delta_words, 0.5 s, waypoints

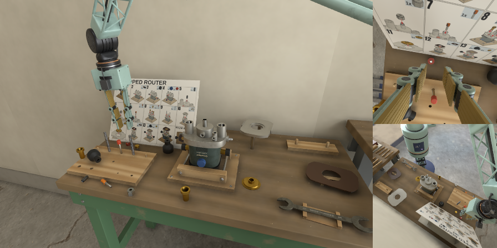R -291 397 824, 4 100 0, 96 -4 -26, 37. Base. Camera 1276, -3 45 89, 100 6 0

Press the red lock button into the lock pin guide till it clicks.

R left 7 down 51 away 8 cw 2 tipleft 3 B500500500
